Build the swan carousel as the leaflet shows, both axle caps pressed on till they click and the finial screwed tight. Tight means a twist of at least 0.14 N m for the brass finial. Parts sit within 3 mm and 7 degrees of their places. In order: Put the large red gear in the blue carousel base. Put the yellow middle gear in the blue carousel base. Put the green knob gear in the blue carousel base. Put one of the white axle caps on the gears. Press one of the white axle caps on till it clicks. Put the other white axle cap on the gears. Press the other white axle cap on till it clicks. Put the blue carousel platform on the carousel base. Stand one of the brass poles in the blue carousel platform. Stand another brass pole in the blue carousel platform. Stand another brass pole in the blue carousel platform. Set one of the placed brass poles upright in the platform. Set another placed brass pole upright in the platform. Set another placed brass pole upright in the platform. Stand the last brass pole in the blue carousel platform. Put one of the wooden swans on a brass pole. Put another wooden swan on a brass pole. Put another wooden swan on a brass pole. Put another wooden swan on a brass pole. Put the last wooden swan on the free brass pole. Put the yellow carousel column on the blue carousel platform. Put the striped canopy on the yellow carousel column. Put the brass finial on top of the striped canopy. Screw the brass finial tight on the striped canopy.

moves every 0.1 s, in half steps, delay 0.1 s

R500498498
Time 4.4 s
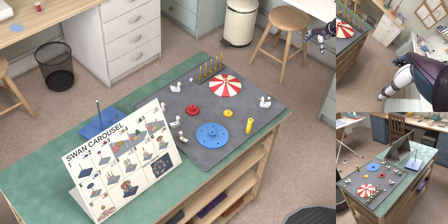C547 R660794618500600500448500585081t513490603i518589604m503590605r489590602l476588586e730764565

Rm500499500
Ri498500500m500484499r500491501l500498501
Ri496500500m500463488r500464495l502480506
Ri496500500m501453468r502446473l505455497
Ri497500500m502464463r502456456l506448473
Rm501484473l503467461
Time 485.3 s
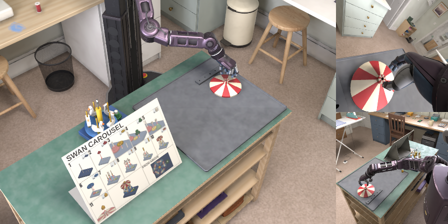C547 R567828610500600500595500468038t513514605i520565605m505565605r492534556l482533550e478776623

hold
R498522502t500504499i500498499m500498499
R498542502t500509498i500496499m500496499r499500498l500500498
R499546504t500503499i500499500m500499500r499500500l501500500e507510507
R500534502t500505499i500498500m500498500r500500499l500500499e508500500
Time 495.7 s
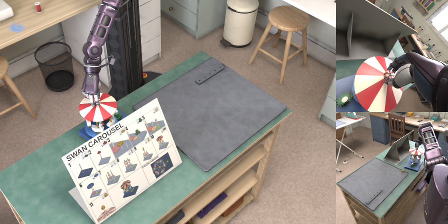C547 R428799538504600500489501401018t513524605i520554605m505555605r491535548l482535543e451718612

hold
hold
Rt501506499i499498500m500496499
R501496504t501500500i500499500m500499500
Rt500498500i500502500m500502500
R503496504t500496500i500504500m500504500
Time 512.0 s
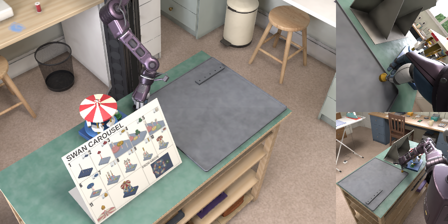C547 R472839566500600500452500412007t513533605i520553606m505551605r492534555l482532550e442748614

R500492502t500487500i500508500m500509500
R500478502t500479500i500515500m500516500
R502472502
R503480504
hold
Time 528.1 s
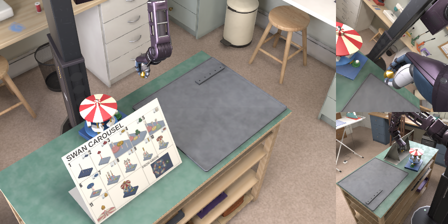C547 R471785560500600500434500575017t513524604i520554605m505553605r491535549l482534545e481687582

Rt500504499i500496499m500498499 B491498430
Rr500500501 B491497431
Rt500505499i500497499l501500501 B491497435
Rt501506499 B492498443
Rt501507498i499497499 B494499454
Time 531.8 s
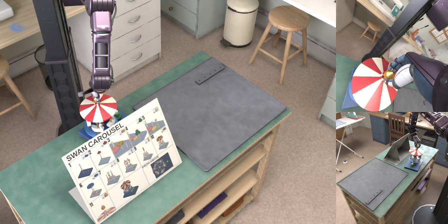C547 R428796538501600500463500593018t512524604i520554605m505553605r491535550l482534545e442695549

hold
R500500502500512500500t501507499i500496500m500496499
R500500502500528500500t501508498i500495499r500500499l501500499
R500500502500556500500r500501498
R500500502500582500500t501510498l500501498
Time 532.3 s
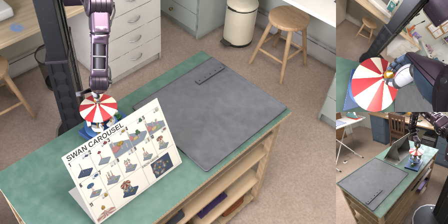C547 R428796538501600500475500597017t512524604i520554605m505553605r491535549l482534545e441695549

R498500502500596498500t502509498
R498500502500600498500t502510498m500496498r500500499e471506489
R498500502500602500500t503511497i499495499m500495498
R501500504500600500500t503512497
R501500504500600500500
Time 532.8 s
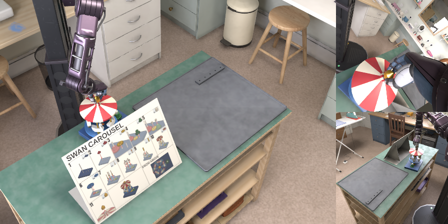C547 R428796537501600500554500584016t512524604i521554605m505553605r492536548l481535543e434695546

R499500504500600500500
R501500504500600500500
R501500504500600500500e490490502
R501500506500596500500
R501500506500592500500
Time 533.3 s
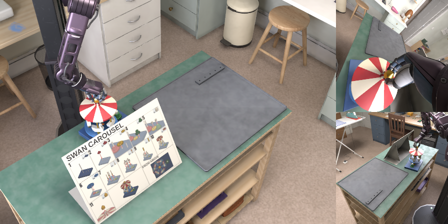C547 R428796537501600499599499513016t512524604i521553605m505553605r492536547l481535543e429693546

R503500506500586500500
R503500506500582500500
R503500506500580502500
R503500506500576502500
R503500506500572500500t504512497i498494498r500501499
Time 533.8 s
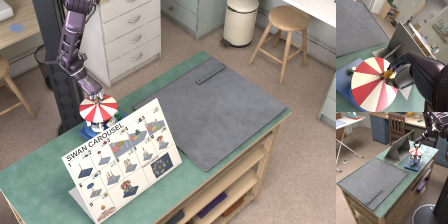C547 R428796537500600500583500444016t512524604i521553605m505553605r492536547l481535543e427690547

R503500506500566500500
R503500506500544500500
hold
hold
hold
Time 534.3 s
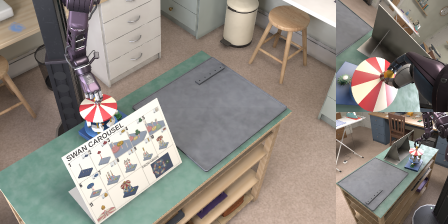C547 R428796538500600500556500417016t513524604i520554605m505553605r492537547l481535543e427689548

R505500503500496500500t502506498i500497499m500498499
R505500503500490500500t500499500i500499500m500499500
R505500503500474500500t500498500i500502500m500502500
R503500504500458500500t500496500i500504500m500505500
R503500504500442500500i500505500
R501500504500434500500
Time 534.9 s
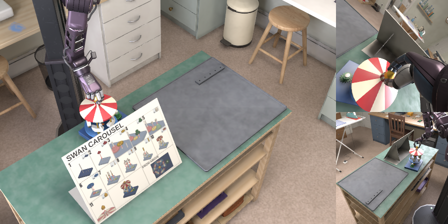C547 R428796538500600500568500427021t512522604i520556605m505555605r492537547l481535543e427689547

R500500502498428500500m500502500r500500501l500500502
R500498502498424500500r500498505l501498504
R500498502500420500500r500497505l500499503
R500498502500418500500m500501500r500499504l501498504
R500500502500414500500r500500503l500499503
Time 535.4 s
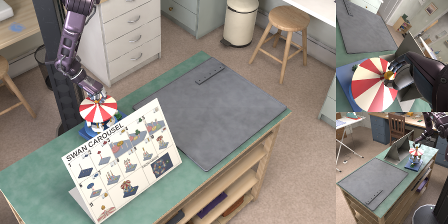C547 R428796538500600499598499481027t512520604i520559606m505559605r492535551l482534546e427691547

R501500504500410500500r500501503l501499502
R501500504500406500500r500500502l500500502
R500498502500404502500
R500498502500404502500r500499501
R500500502500404500500e524516499
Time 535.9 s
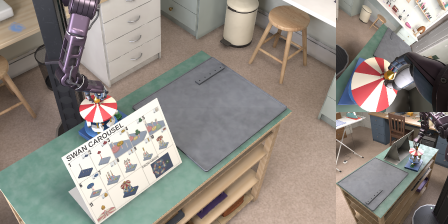C547 R428796538501600499583500556027t512519604i520559606m505559605r492535554l482533550e429694546

R501500504500404500500
R501500504500402500500
R500498502500402500500
R500498502500404502500
R500498502500404502500
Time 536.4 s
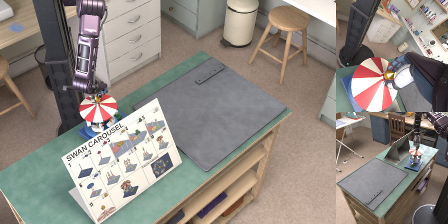C547 R428796538502600500513500599027t512519604i520559606m505559605r492534555l482533550e435696547

R500498502500404500500e540494517
R500498502498404500500
R501498504498410502500
R501498504498440502500
hold
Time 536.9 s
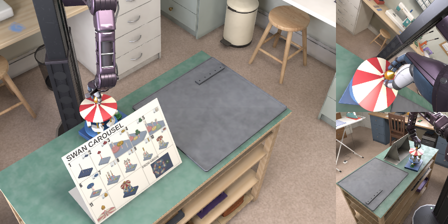C547 R428796538501600500436500577027t512519604i520559606m505559605r492534555l482533550e445693551

hold
hold
hold
Rt500505500i500494500m500495500
R501500504500502500500
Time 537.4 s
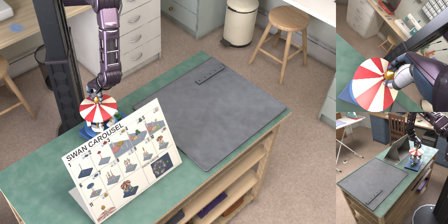C547 R428796538500600500428500570027t512519604i520559606m505559605r492534555l482533550e447693552

R500500502500504500500i500494500m500495500
R500500502500508500500t500504500i500496500m500495500
R500498502500520500500t500503499i500497499m500499499
R500500502500536500500t501507498i499495498m500498498r500500498l501500498
R500500502500564500500t502512497i499494498m500496498
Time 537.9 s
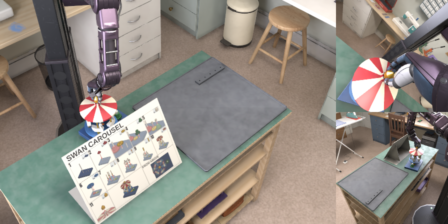C547 R428796538500600500433500574018t512523605i520554606m505554606r492534555l482533550e446693552

R498500502500588500500t502511497r500500497
R498498502500600500500t503511497i499493498m500495499l501500498
R498500502500604500500r500500498e466512484
R499500504500604500500t503511497r500500498l500500498
R499498504500604500500r500500498l500500498
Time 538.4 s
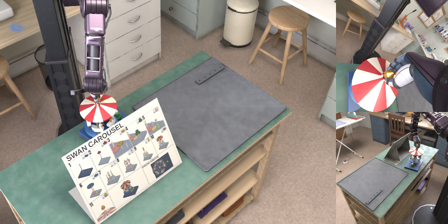C547 R428796538500600500498500600016t511525604i520553605m505553605r492534552l483533547e437696547

R501498504500604500500
R499500504500604500500r500500498l500500498
R499500504498604500500
R501498504498604500500
R501498504500602500500t504512497r500501499l500501499e486490501
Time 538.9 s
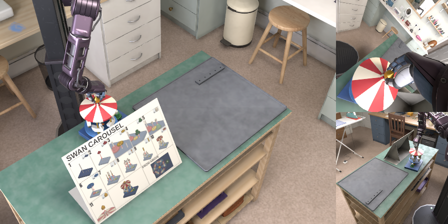C547 R428796538500600500577500563016t511524604i520553605m505553605r492534549l482533544e430694546

R501500504500600500500
R501500504500598500500
R501498504500592500500
R501498504500588500500r499501499l500501499
R501500504500584502500
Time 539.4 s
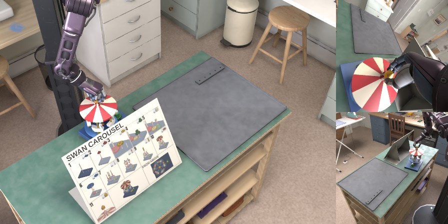C547 R428796537501600500599499484016t512524604i520553605m505553605r492534548l482534544e426691546

R503500504500578502500
R503498504500574500500
R503498504500574500500
R503500504500568500500
R503500504500544500500
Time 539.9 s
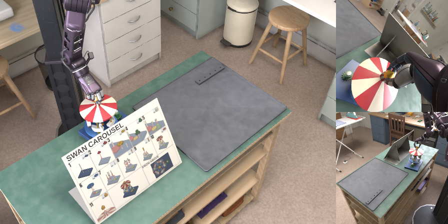C547 R428796537500600500566500425016t512524604i520553605m505552605r491535547l482535543e426689547

hold
hold
hold
R503498504500496500500t502506498i499497499m500498499
R503498504500490500500t500499500i500499500m500499500
